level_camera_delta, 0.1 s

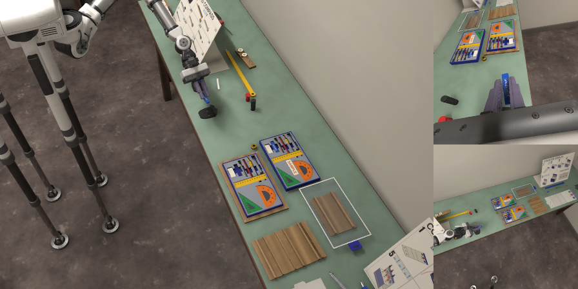R -69 1248 1264, 38 58 -72, -88 -1 -48, 13. Base. Camera 2186, -1 78 63, 100 1 0

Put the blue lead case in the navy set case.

R522505449500503499496 B500500500
